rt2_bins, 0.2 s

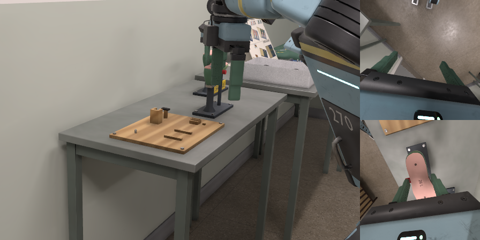R 216 -771 177, 0 -1 -100, 78 -63 0, 55. L 430 46 282, 0 0 -100, 0 100 0, 110. Base. Camera 693 882 478, -20 -93 -29, -98 20 5

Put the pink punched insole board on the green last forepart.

0 128 128 128 128 128 128 99 128 128 128 128 128 128 0 128 128 128
